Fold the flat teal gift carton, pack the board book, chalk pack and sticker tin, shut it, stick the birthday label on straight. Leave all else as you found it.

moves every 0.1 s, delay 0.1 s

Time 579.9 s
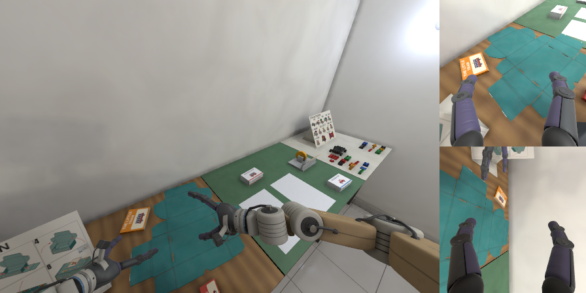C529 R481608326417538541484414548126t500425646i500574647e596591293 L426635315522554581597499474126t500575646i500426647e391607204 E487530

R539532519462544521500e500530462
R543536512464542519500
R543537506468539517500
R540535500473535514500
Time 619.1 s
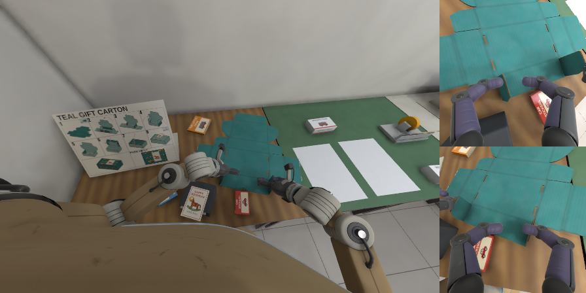C555 R547641308475575562597521514030t500476630i500523631e577608210 L506641319540583540588479456030t500523630i500477631e428608261 E514555

hold
R512504518499501499500t500499500i500501500 L504505519504504500500t500501500i500499500e500496516
R524510537498502499500t500497500i500503500 L509510538509507500500t500502500e500493529
R530512547497503500500 L511513547510509499500e502492531
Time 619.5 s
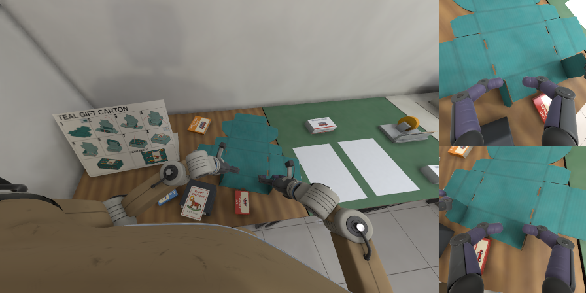C555 R550642314476575561597520513031t500476630i500523631e578608214 L508643326541581542586481452031t500524630i500476631e428607264 E514555

R530511545497503500500t500497500i500503500 L510513546510509498500t500502500i500498500e503491528
R529510544497503499500 L510512545510508498500e506490528
R530510544497503498500t500497500i500503500 L510511546511508498500i500498500e509488529
R530510545497503499500 L510512546511509499500t500501500e513486529
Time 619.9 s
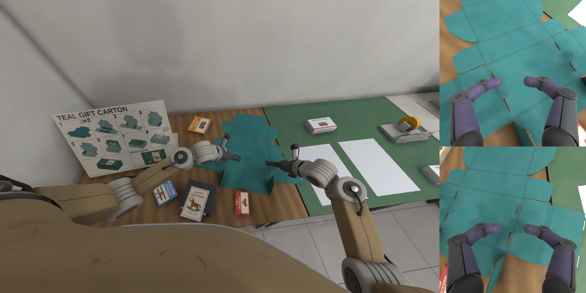C555 R563648333479578558598520508038t500472630i500527631e581605232 L513648345548574548579488440035t500526630i500475631e429603276 E514555

R530510544497503499500t500498500i500503500 L510512545511509499500t500501500i500499500e518484529
R528512540497503499500 L509514541510508498500
R522514532498502499500t500499500 L507516534508506498500
R513518518499502499500 L504521519505504499500
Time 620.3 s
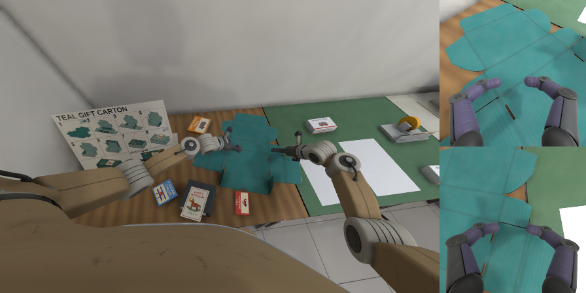C555 R575654351481581555598520504043t500470630i500530631e585596252 L517655363555566552571496430037t500527630i500474631e436597287 E514555

R505520504 L501523505
R501517498 L499521498
R499511497 L498514498
R499505498 L498511496i500499501
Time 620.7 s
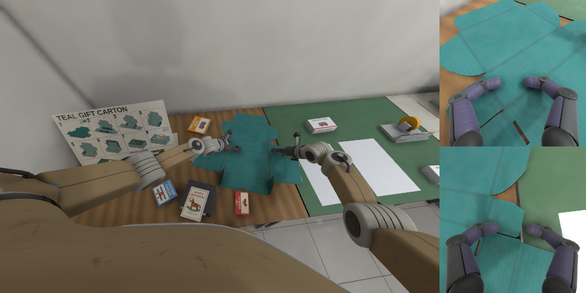C555 R577662354482582555598520503044t500470630i500530631e585592259 L518663367557563553569498428037t500527630i500474629e445593291 E514555

R500501500500500499500 Li500499502
R500501500 L497510496t500501501
Ri500501500 Li500499503
R499500499 Li500498504
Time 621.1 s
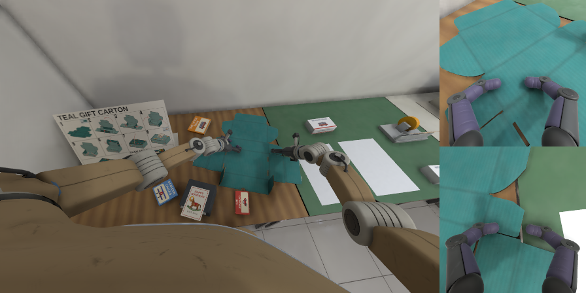C555 R577663355483582555598519503043t500470630i500529630e585591261 L518663368557563553569498428037t500527629i500474628e447592293 E514555

R494500500 Lt500501502
R490500501 Li500497505
R487500502i500501501 Lt500501503i500497506
R487500501
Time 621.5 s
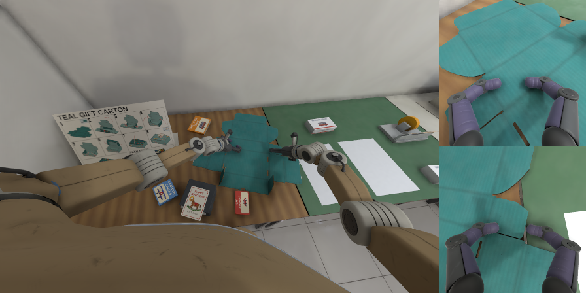C555 R575663355483582555598518502044t500469630i500530630e584591261 L518663369557563553569498428037t500528629i500474628e447592293 E514555

R491500500 Li500496506
Li500496506
Ri500495501 Lt500501503
Ri500493501 Li500495506
Li500495507
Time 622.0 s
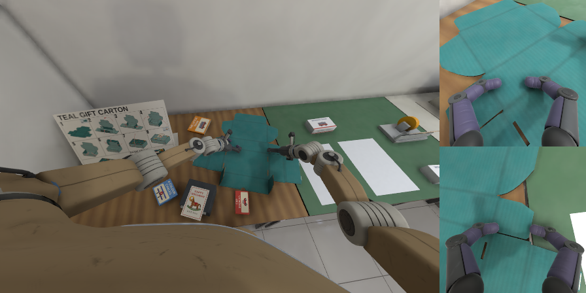C555 R573663356484582555598518502049t500469630i500535630e582592262 L518663369557563553570498428037t500527630i500474629e447592293 E514555

R495500501i500491501
R494499501i500491501 Lt500501503i500494507
R494498501i500490501
R495498502i500488500 Li500493507
R495497502i500487499
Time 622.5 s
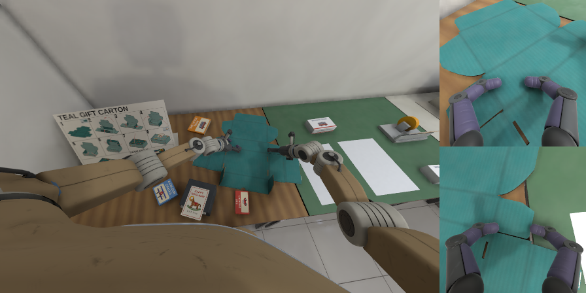C555 R573662356484582555598518502050t500469630i500536632e582592261 L518663369556563553570498428037t500527630i500474630e447592293 E514555

R495496502i500486498
R495495501i500485496 Lt500502502i500493506
R494495501i500484495 Li500492506
R494497501i500483494
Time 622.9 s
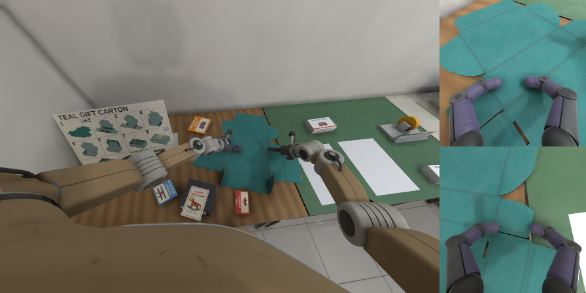C555 R573661356484582555598518502049t500469630i500535633e582592261 L518663369556563553570498428037t500527630i500474630e446592293 E514555

R494498501i500483494 Li500492507
Ri500482493 Li500491507
Ri500482493 Lt500503502
Ri500482493
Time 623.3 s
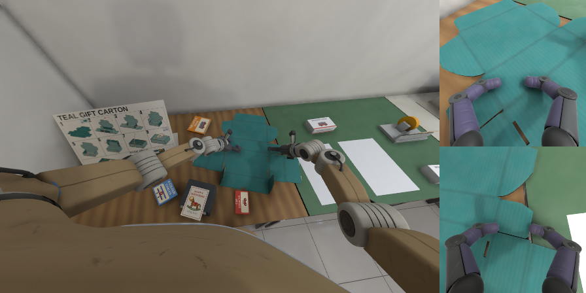C555 R573660356484582555598518502048t500469630i500534632e582592261 L518663369556563553570498428037t500527630i500474630e446592293 E514555

Ri500481493 Li500490507
R491495500i500481493
R489490501i500481492
R487488501i500480492 Li500489507
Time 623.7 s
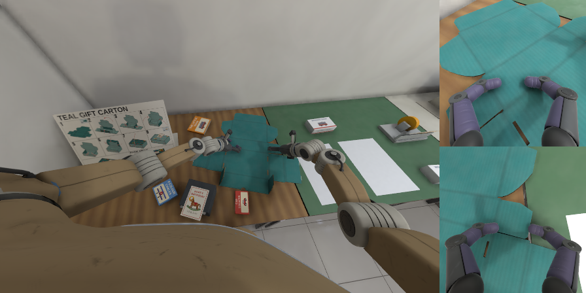C555 R573660356484582555598518502047t500469630i500533632e582592261 L518663369556563554570499428037t500527630i500474630e446592293 E514555

R485488501i500480492
R481488502
R480488503i500483494 Lt500503502i500489507
R484487502502498501500i500494498e499501499
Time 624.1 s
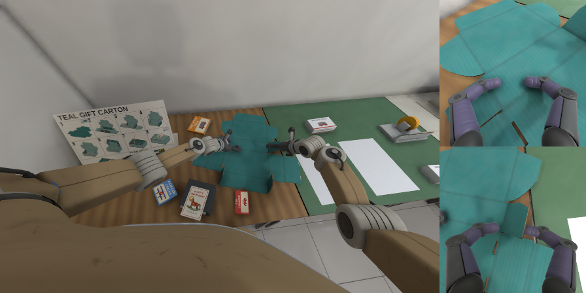C555 R569655357483582555598518503034t500469630i500520626e581593260 L518663369556563554570499428037t500527630i500473630e446592293 E514555

R482487500503495501500t500503500i500497500 Lt500503502
R479489499504492501500t500502500i500502502
R476493500505491501500t500505500i500501503 Li500488507
R476499500506491501500i500503504 Lt500504502
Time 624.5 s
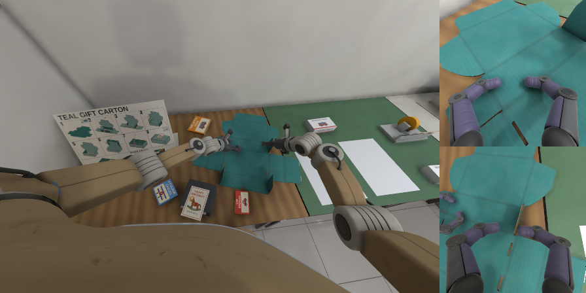C555 R561650357479580557598519510027t500471630i500515625e580594259 L518663369556563554570499428037t500527630i500473630e447592293 E514555

R477505500506491501500t500506500i500500503
R479511500505491501500i500502503
R482515501505492501500t500504500
R487518501504494501500t500502499i500499500 Li500487507
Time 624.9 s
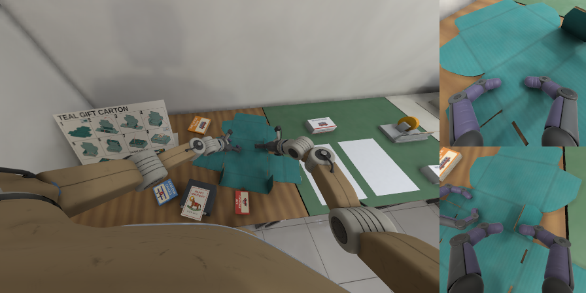C555 R551652357470575559595519524024t500477630i500518629e578594259 L518663369556563554570499428038t500527630i500473630e447592293 E514555

R491521501502496501500t500504498i500495498 Lt500506502i500485507
R495521501t500504498i500494498 L497502496t500508502i500482507
R499517501t500504498i500494498 L495489496t500509502i500481507
R500511499t500500501i500504502 L480482500494494500500t500504500i500482505
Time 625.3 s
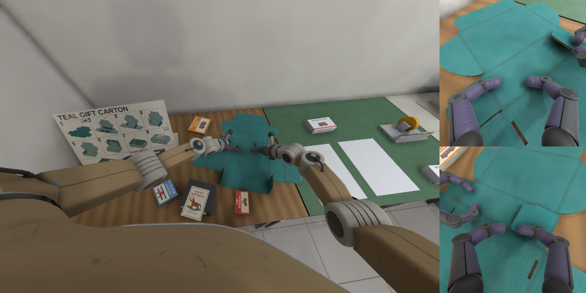C555 R547660358465572560593519531017t500481629i500514628e575592262 L518662368556564553569499428043t500531631i500472631e446593292 E514555

R499506496i500508506 L464481503488485499500t500498499i500494501e470507496
Ri500512508 L452485504484480499500t500495498i500509495e472505497
Ri500513509 L451489505483478499500i500512495e480503498
Ri500514510 L462501505487483500500i500511495
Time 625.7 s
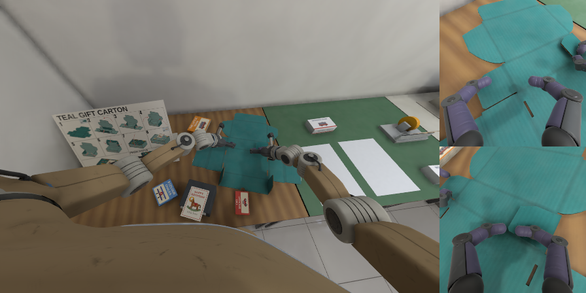C555 R547662358466572561593519531014t500481630i500512625e575591263 L505656368547571552581488443058t500533631i500458636e434596289 E514555

R500506496i500514510 L480516502493491501500t500502502i500504500
Ri500516511 L492519501497496500500t500497501i500510499
Ri500517512 L497515500t500499500i500502499
Ri500518512 L499508499t500496500i500509496
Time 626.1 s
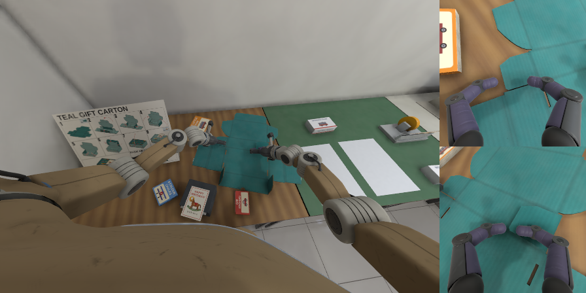C555 R547662358466572561593518531015t500481630i500513625e575591263 L494661370539578550589482459046t500531631i500469632e432597289 E514555

Ri500520513 Lt500501499i500498499
Ri500521513
Ri500522513 L501500499i500494502
Ri500523513 Li500494502
